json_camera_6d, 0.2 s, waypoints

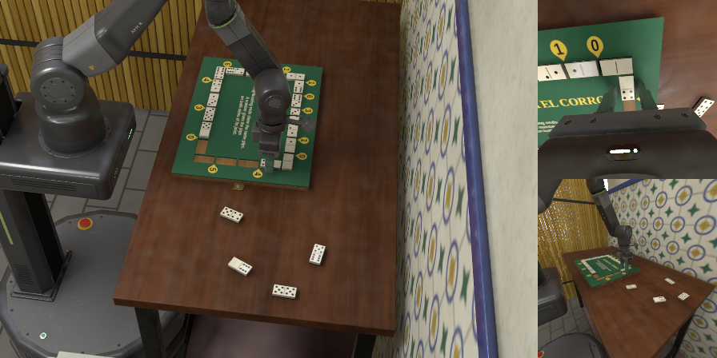R 4 -42 1828, -2 66 75, -12 74 -66, 38. Base. Camera 1373, 1 -66 -75
{"arm": {"position": [0.004, -0.042, 1.828], "rotation": [0.992, 0.105, -0.069, -0.124, 0.740, -0.661], "gripper": 0.038}, "base": [0.000, 0.000, 0.000]}

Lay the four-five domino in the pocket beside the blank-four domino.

{"arm": {"position": [0.004, -0.050, 1.819], "rotation": [0.992, 0.104, -0.071, -0.125, 0.741, -0.660], "gripper": 0.038}, "base": [0.000, 0.000, 0.000]}
